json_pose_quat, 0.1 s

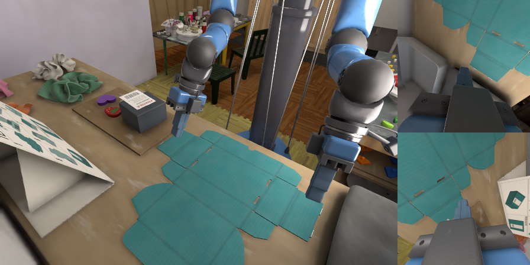R 633 -76 872, 40 -10 -91, 84 -35 41, 0. L 669 295 908, 44 2 -90, -89 -13 -44, 0. Base. Camera 1021 245 1286, -65 -41 -64, -54 84 1
{"right": {"position": [0.633, -0.076, 0.872], "rotation": [0.157, 0.810, 0.546, 0.144], "gripper": 0.000}, "left": {"position": [0.669, 0.295, 0.908], "rotation": [0.156, -0.733, 0.641, -0.166], "gripper": 0.000}, "base": [0.000, 0.000, 0.000]}

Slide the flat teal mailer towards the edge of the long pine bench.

{"right": {"position": [0.660, -0.097, 0.852], "rotation": [0.184, 0.744, 0.620, 0.168]}, "left": {"position": [0.701, 0.278, 0.871], "rotation": [0.170, -0.667, 0.701, -0.186]}}
